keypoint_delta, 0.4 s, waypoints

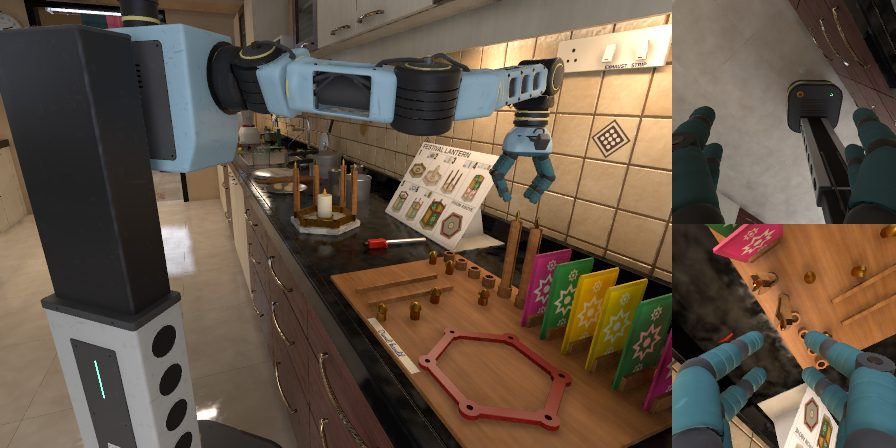R 374 180 724, 0 100 0, -99 0 17, 33, tips 18 -25 131, 19 25 131, -19 25 131, -19 -25 131. L -481 57 1124, 0 100 0, 94 0 -33, 112, tips 19 66 131, 19 -66 131, -19 -66 131, -19 66 131. Base. Camera 415, 0 32 95, 100 -1 0

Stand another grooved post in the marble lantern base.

R503502497495501500504500499t500500500i500500500m500500500r500500500 L504498496499501501499500501 B500500500
